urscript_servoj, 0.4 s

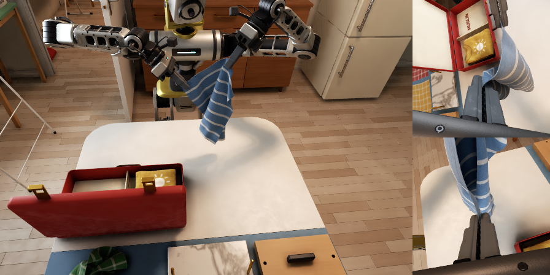R joints 128 48 -100 121 123 -47 -15, 369 -18 327, 19 69 -69, 98 -14 14, 2. L joints 110 52 -62 107 117 -84 -57, 397 119 417, 29 -60 -75, -74 35 -57, 2. Torso joints 348. Base. Camera 1170 -54 841, -72 10 -68, 11 99 3
servoj([2.2258, 0.8353, -1.7536, 2.1162, 2.1471, -0.8123, -0.2579]) # right
rq_move(251) # right
servoj([1.9114, 0.9100, -1.0862, 1.8593, 2.0411, -1.4689, -0.9887]) # left
rq_move(250) # left
set_torso([0.348])
set_base([0.000, 0.000, 0.0000])

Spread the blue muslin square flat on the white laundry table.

servoj([2.3384, 0.7715, -1.7442, 2.0288, 2.1307, -0.9922, -0.2153]) # right
rq_move(255) # right
servoj([1.9944, 0.8869, -1.1417, 1.9207, 1.9286, -1.5232, -0.7148]) # left
rq_move(253) # left
set_base([0.000, 0.000, -0.0001])
